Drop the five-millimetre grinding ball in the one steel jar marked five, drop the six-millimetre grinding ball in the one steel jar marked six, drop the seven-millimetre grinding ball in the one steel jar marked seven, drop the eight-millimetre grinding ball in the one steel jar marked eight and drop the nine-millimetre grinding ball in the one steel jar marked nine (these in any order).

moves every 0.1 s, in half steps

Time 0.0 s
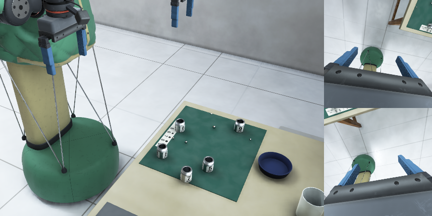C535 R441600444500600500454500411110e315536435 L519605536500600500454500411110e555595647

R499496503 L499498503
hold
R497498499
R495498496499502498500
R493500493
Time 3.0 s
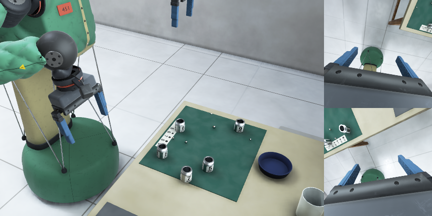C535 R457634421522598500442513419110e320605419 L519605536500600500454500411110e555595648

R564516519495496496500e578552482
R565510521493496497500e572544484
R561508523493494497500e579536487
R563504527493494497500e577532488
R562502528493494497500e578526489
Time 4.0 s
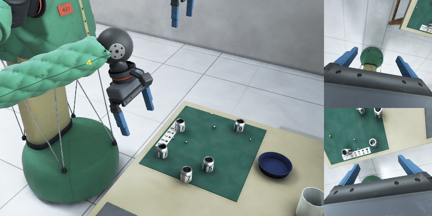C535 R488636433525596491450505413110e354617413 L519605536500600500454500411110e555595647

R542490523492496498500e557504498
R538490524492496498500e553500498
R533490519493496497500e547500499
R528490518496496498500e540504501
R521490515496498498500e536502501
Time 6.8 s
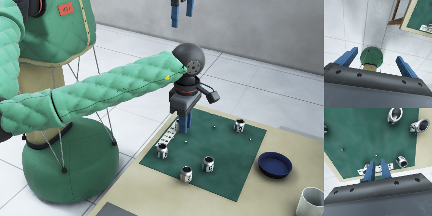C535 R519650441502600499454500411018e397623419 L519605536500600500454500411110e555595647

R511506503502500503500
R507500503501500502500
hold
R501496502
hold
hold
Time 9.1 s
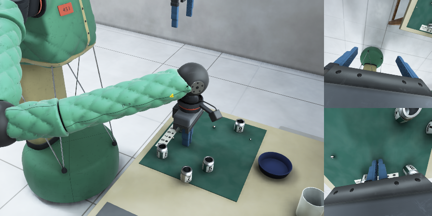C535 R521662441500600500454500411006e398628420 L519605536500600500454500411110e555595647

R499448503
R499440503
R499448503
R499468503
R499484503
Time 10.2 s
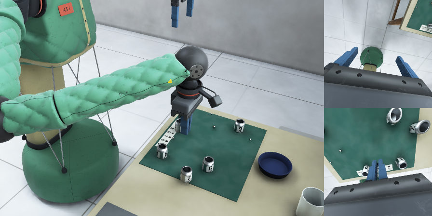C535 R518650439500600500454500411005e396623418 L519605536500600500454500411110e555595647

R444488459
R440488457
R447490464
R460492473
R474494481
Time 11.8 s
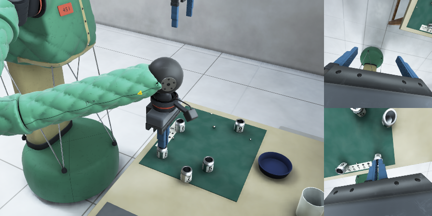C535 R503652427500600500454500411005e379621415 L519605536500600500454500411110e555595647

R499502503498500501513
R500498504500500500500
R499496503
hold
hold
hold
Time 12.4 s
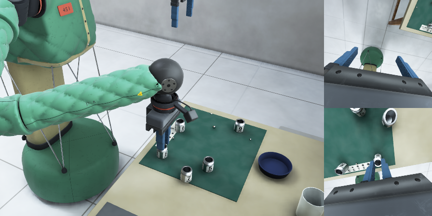C535 R503653427500600500454500411018e379622415 L519605536500600500454500411110e555595647

R505488516
R510482531
R520482551
R524488562
R525492564e548510510
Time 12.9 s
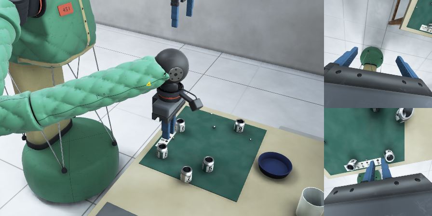C535 R507650437500600500454500411018e385622416 L519605536500600500454500411110e555595647

R522496559e543506509
R516498544
R510498531
R507496519
R504496510
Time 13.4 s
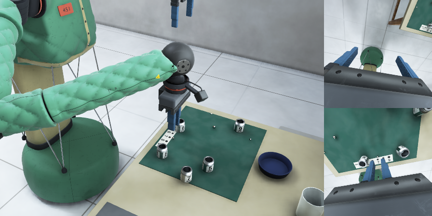C535 R511650446500600500454500411018e391623417 L519605536500600500454500411110e555595647

R500496504
hold
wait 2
R499516503
R499536503
R497546502
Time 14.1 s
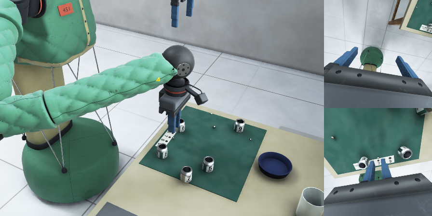C535 R511654446500600500454500411018e391625417 L519605536500600500454500411110e555595647

R497540502
R499530503
R499520503
R499510503
R499504503
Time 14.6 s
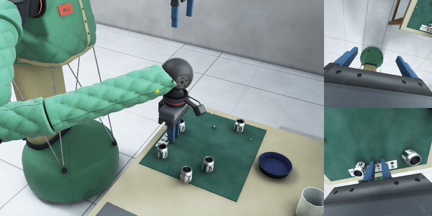C535 R511662446500600500454500411018e389628418 L519605536500600500454500411110e555595647

hold
hold
R499496503500500500482
hold
hold
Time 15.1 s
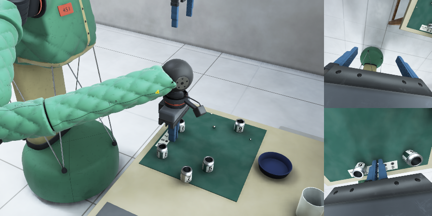C535 R511663446500600500454500411005e390628418 L519605536500600500454500411110e555595647

hold
R499488503
R499474503
R499458503
R498444501
R498446501
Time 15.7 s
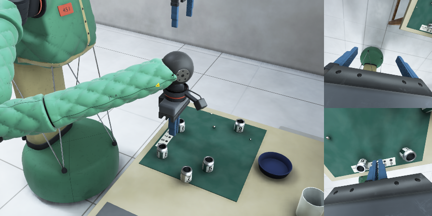C535 R511656446500600500454500411004e390626417 L519605536500600500454500411110e555595647

R499460503
R499478503
hold
R499496503
hold
hold
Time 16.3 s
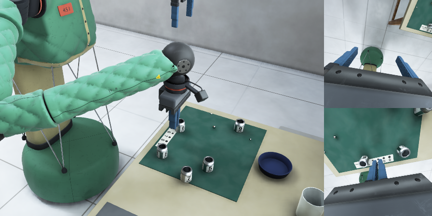C535 R511651446500600500454500411004e391624417 L519605536500600500454500411110e555595647

R502496485
R505494466
R510492447e507492500
R513492433e509486499
R514492421e510492501
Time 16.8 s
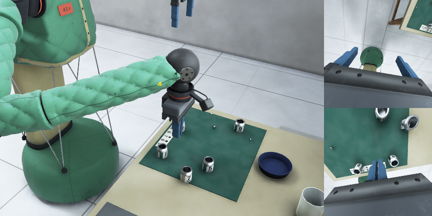C535 R513650434500600501454501411004e391622417 L519605536500600500454500411110e555595647

R515490413e515496502
R517490410e521494504
R516490412
R515490425
R512492436
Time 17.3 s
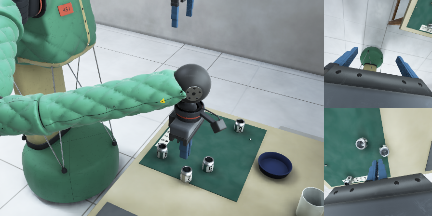C535 R517649413500600501454501411004e393619417 L519605536500600500454500411110e555595647

R509492454
R505494471
R502494485
R500496493
hold
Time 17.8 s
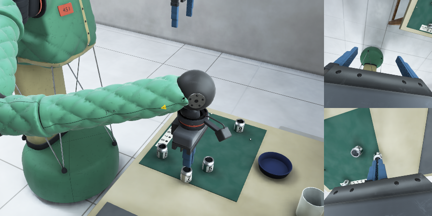C535 R519648405500600500454500411004e395618417 L519605536500600500454500411110e555595647

hold
hold
R499510503
R499522503
R499522503
R499510503499500498514
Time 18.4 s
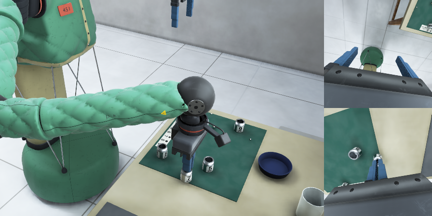C535 R519652405500600500454500411004e395620417 L519605536500600500454500411110e555595647

R499500503
hold
hold
hold
hold
R500496504
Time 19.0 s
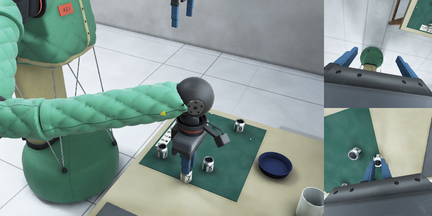C535 R519653405500600500454500411018e394620417 L519605536500600500454500411110e555595647

R507490519
R515486540
R527482563e542502511
R535484579e551500513
R543488593
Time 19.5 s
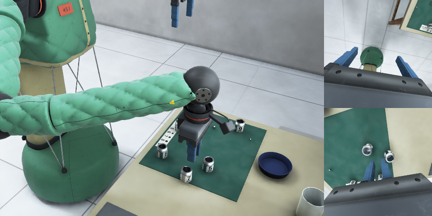C535 R524650416500600500454500411018e400620418 L519605536500600500454500411110e555595647

R546496601
R548496604 L499496503
R545498604
R545498604
R545498604e572512533
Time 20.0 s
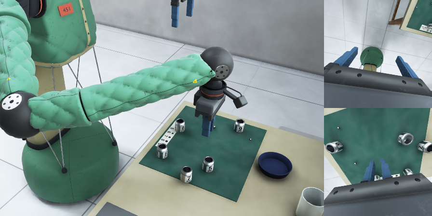C535 R536650442500600500454500411018e414623424 L519605536500600500454500411110e555595647

R541498590e564498528
R533498573e552478520
R524496554e539476514
R513494537e532490513
R507496524e525504513
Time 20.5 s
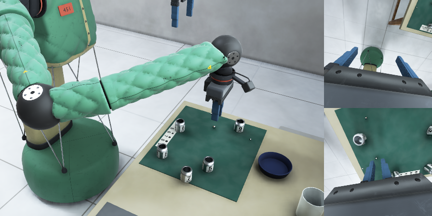C535 R544650459500600500454500411018e424619428 L519605536500600500454500411110e555595647

R504498514e519510512
hold
hold
hold
R498516501
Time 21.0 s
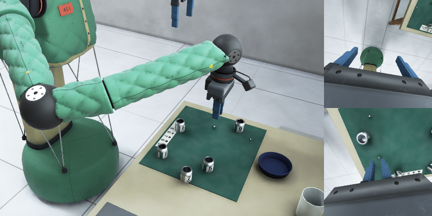C535 R545651460500600500454500411018e425620428 L519605536500600500454500411110e555595647

R497534502
R497546502
R498540501
R499530503
R499518503
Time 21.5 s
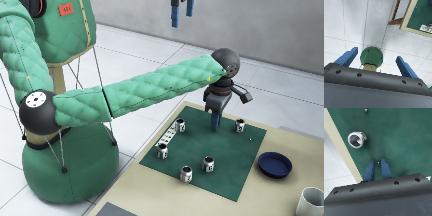C535 R544661460500600500454500411018e423625429 L519605536500600500454500411110e555595647

R499508503
R499504503
hold
hold
R498496501500500500482
hold
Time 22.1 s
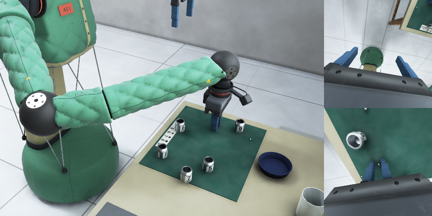C535 R545662460500600500454500411018e423626429 L519605536500600500454500411110e555595647

hold
hold
hold
hold
R499488503
R499476503
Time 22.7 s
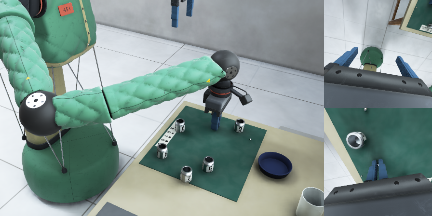C535 R544661460500600500454500411006e423625429 L519605536500600500454500411110e555595647

R499458503
R499444503e518474503
R499444503e519478505
R499460503e518486506
R498480504
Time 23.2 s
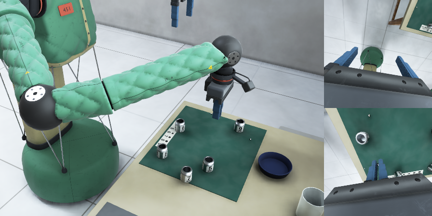C535 R544651460500600500454500411006e424620428 L519604536500600500454500411110e555595647

hold
R498496501
hold
hold
R514494501
R531492500
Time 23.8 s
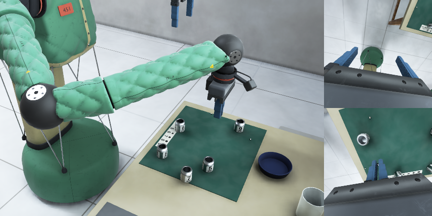C535 R546650460500600500454500411006e425620428 L519604536500600500454500411110e555595647

R551490499
R562490497
R561488495
R552488496
R541490498
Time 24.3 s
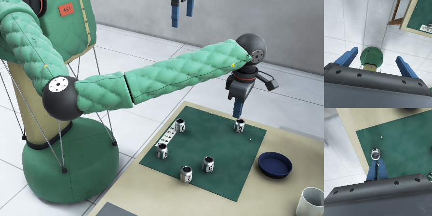C535 R560649458500600500454500411006e437617435 L519605536500600500454500411110e555595647

R529492498
R517494501
R507494500
hold
R499496503
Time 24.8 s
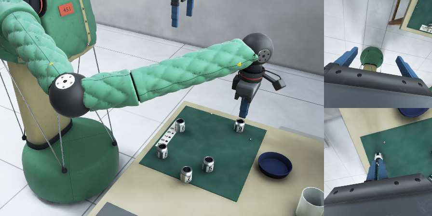C535 R564648458500600500454500411006e441616437 L519605536500600500454500411110e555595647

hold
hold
R497510502
R495522503
R497522502
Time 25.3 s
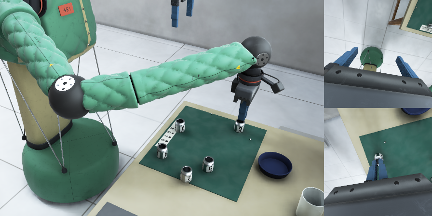C535 R564651458500600500454500411006e440618437 L519605536500600500454500411110e555595647

R498510501500500500515
R498502501500500500512
hold
hold
hold
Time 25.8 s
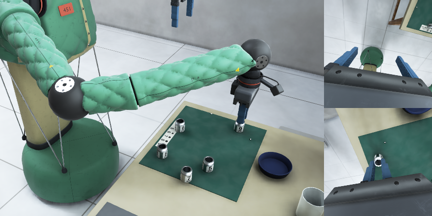C535 R563653458500600500454500411018e440619437 L519605536500600500454500411110e555595647

hold
R505490490
R513484475e525484513
R522482460
R526488454
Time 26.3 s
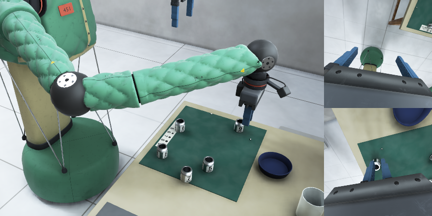C535 R567650452500600500454500411018e442616438 L519605536500600500454500411110e555595647

R521494461
R514498473
R508498483
hold
R499496498
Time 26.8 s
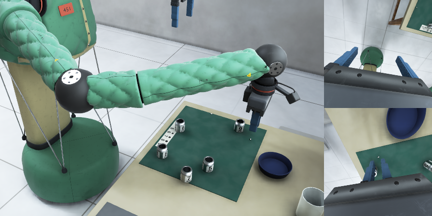C535 R570651446500600500454500411018e444614440 L519605536500600500454500411110e555595647

hold
hold
hold
R499516503
R498536504
R498546504
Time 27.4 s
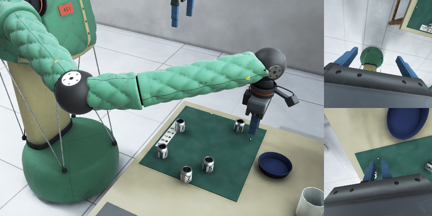C535 R570654446500600500454500411018e444616440 L519605536500600500454500411110e555595647

R499538503
R499528503
R498520504
R497510502
R498502501
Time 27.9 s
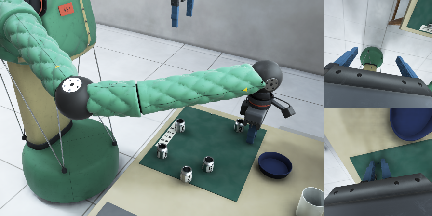C535 R570662446500600500454500411018e443620440 L519605536500600500454500411110e555595647

hold
R499498503500500500482
hold
R499496503
hold
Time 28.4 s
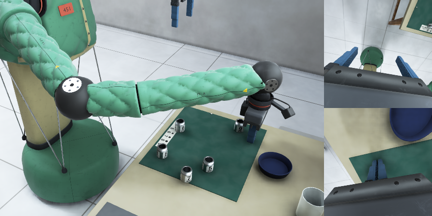C535 R570663446500600500454500411004e443621440 L519605536500600500454500411110e555595647

R499494503
R499482503
R499466503e518484510
R499450503e520474509
R497442502
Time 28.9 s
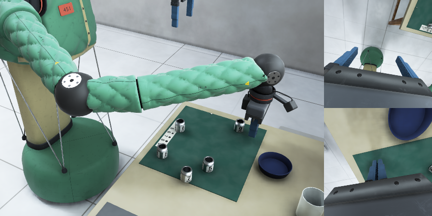C535 R570656446500600500454500411003e444617440 L519605536500600500454500411110e555594647

R497452502
R498468501
R499486503
hold
hold
hold
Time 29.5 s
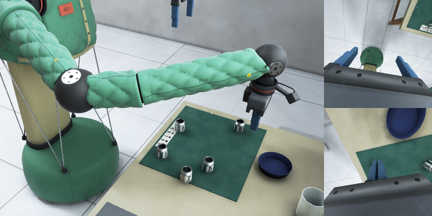C535 R570651446500600500454500411003e444614439 L519605536500600500454500411110e555594647

R480496505
R461496510
R439494512
R426492517
R411492520
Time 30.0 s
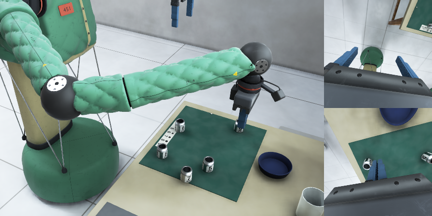C535 R559650448501600500454500411003e434617433 L519605536500600500454500411110e555594647

R405492521e436512464
R400492521
R400490521
R400492524
R401494523
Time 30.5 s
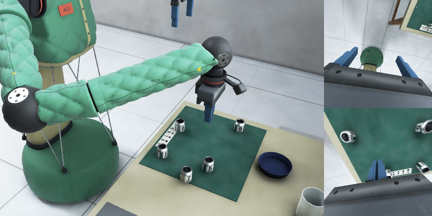C535 R534649453501600500454500411003e414620423 L519604536500600500454500411110e555595647

R414492520
R431492517e456500485
R450494514
R464494510
R479496508
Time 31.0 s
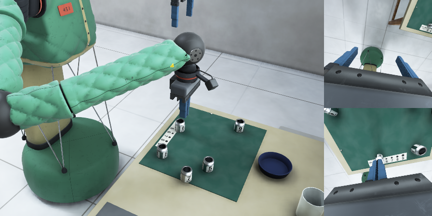C535 R518648457500600500454500411003e400620419 L519605536500600500454500411110e555595647

R489496505
hold
hold
hold
R498510501
R497522502
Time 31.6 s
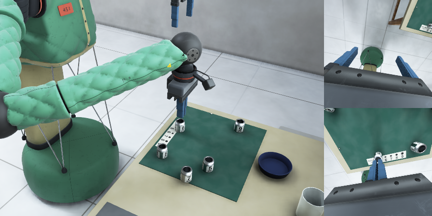C535 R517649457500600500454500411003e399620418 L519605536500600500454500411110e555595647

R497522502
R499512503500500500515
hold
hold
hold
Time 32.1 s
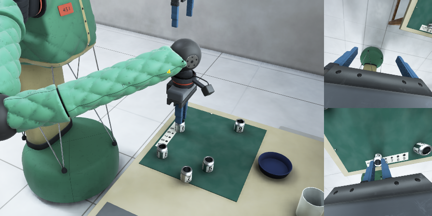C535 R517653457500600500454500411018e398621419 L519605536500600500454500411110e555595647

hold
hold
hold
R513490513
R527484525
R547482542
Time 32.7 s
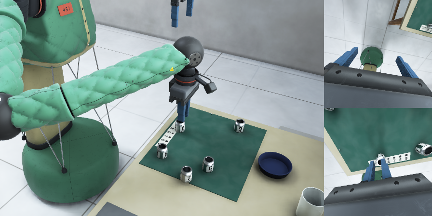C535 R519651459500600500454500411018e402621420 L519604536500600500454500411110e555595647

R559488550
R573492561
R576496562e595502540
R571496557
R555498548
